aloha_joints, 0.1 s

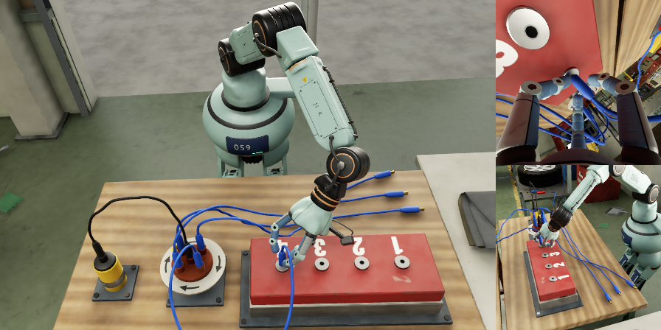R joints -24 42 76 -49 60 110, 622 113 140, 33 -53 -78, 40 -67 62, 32, tips 0 -22 146, 22 12 146, -21 11 146. Torso joints 285. Base. Camera 1177 102 960, -72 -7 -69, -3 100 -7
[-0.420, 0.735, 1.320, -0.856, 1.054, 1.917, 0.22, 0.000, -0.022, 0.146, 0.022, 0.012, 0.146, -0.021, 0.011, 0.146, 0.285, 0.000, 0.000, 0.000]

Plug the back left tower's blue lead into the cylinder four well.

[-0.410, 0.726, 1.304, -0.814, 1.053, 1.875, 0.22, 0.000, -0.024, 0.147, 0.021, 0.012, 0.147, -0.021, 0.011, 0.146, 0.285, 0.000, 0.000, 0.000]
